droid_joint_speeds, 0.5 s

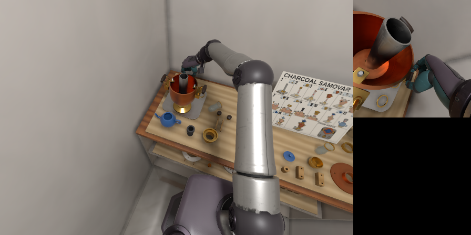R joints -17 68 13 47 24 48 -87, 674 353 182, 15 -3 -99, 0 100 -3, 16, tips 15 25 124, 15 67 125, 7 45 63, -10 43 56, -22 42 50. Torso joints 748. Base. Camera 7 179 857, 48 18 -86, 35 -94 0

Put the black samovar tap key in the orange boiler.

[0.01, 0.05, 0.02, -0.02, 0.00, -0.01, -0.05, 1.00, 0.000, 0.000, 0.000, 0.000, 0.000, 0.000, 0.000, 0.000, 0.000, 0.000, 0.000, 0.000, 0.000, 0.000, 0.000, 0.000, 0.000, 0.000, 0.000]
